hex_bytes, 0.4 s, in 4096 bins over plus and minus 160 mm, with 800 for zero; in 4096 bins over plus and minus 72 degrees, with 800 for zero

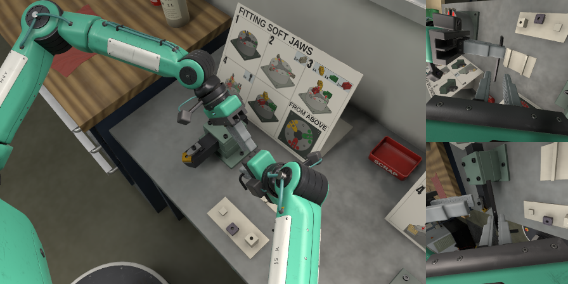R -24 751 385, -48 70 53, 46 71 -53, 6. L -18 722 439, 47 69 -55, -46 72 52, 22. Base. Camera 944, -11 84 53, 99 13 0

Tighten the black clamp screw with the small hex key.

8017FC804800800800FFF7F98018A47E58057F6CD8800800800
